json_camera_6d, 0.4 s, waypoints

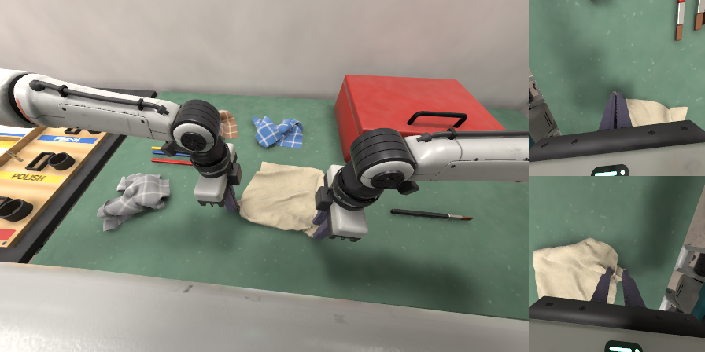R 133 126 450, -6 57 82, -11 81 -57, 25. L -86 77 489, 6 59 81, 12 -81 58, 2. Base. Head 6 54. Camera 1267, 0 -58 -81
{"right": {"position": [0.133, 0.126, 0.450], "rotation": [0.992, 0.127, -0.017, -0.114, 0.811, -0.574], "gripper": 0.025}, "left": {"position": [-0.086, 0.077, 0.489], "rotation": [-0.991, -0.064, 0.114, 0.119, -0.806, 0.580], "gripper": 0.002}, "base": [0.000, 0.000, 0.000], "head": [0.101, 0.949]}

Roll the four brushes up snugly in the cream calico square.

{"right": {"position": [0.133, 0.130, 0.456], "rotation": [0.992, 0.127, -0.016, -0.113, 0.811, -0.574], "gripper": 0.023}, "left": {"position": [-0.086, 0.077, 0.489], "rotation": [-0.991, -0.064, 0.115, 0.119, -0.806, 0.580], "gripper": 0.000}, "base": [0.000, 0.000, 0.000], "head": [0.101, 0.949]}
